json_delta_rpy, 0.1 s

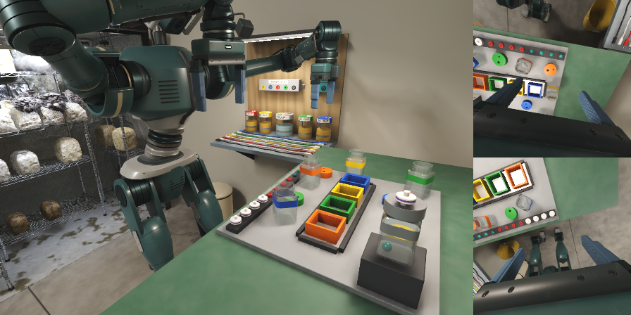R 398 -124 316, 0 0 -100, 0 -100 0, 110. L 447 302 264, 0 0 -100, 0 100 0, 110. Base. Camera 789 -539 390, -61 72 -34, 77 64 -3

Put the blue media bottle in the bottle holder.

{"base": {"forward": -1.7, "left": 1.2, "turn_left": -1.4}}
